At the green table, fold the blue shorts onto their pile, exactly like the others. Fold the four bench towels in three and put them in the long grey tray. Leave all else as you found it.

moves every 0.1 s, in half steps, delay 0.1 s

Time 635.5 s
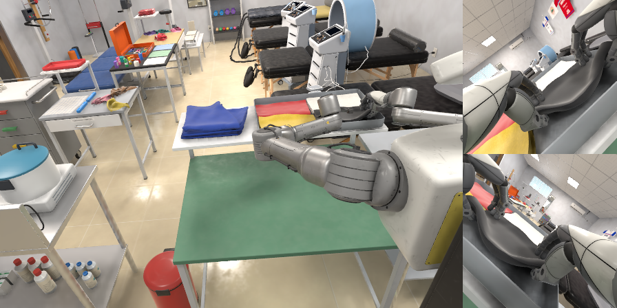C534 R641672561491591540479459589030t515527634i525574635m507574635r489574631e720646463 L598671562510591539477541411031t515473634i525426636m507426635r489426631e518638463

hold
R498496496
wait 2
R499496494 L498496495
R499496492 L498494490
R499494487 L498494486
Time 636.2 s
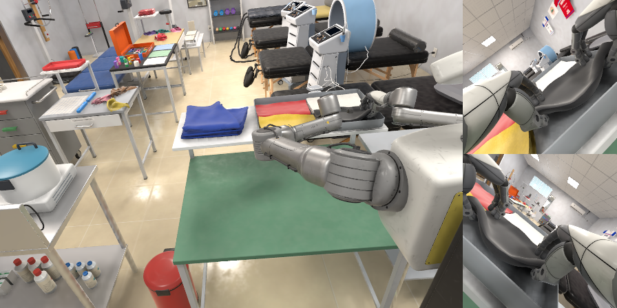C534 R641671561491591540479459589030t515527634i525574635m507574635r489574631e721646463 L598671561510591539477541411031t515473634i525426636m507426635r489426631e517638463

R500492485 L500492485
R499490483 L499490483
R499490483 L497490484
R499490483 L500490485
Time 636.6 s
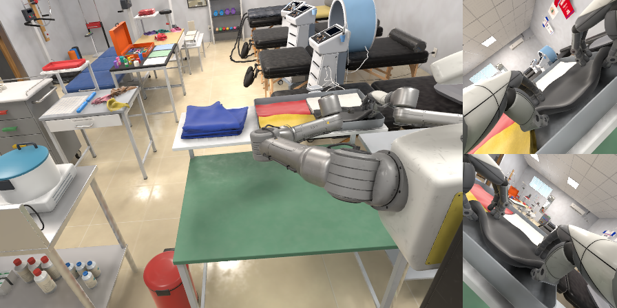C534 R641670558491591540479459589030t515527634i525574635m507574635r489574631e722646462 L598670558510591539477541412031t515473634i525426636m507426635r489426631e515638462

R498490486 L501488487
R498488486 L500486485
R499486487 L498486486
R499484487e504484505 L499486487
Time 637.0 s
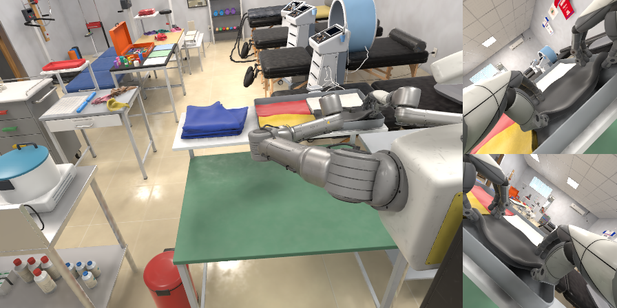C534 R641668555491591540479459589030t515527634i525573635m507574635r489574631e723645461 L598667555510591539477541412031t515473634i525426636m507426635r489426631e514638462

R499484487e504484505 L499484487
R501484487e503490503 L499482487
R498482486e501494502 L499482487
R499478487e501494502 L501482487
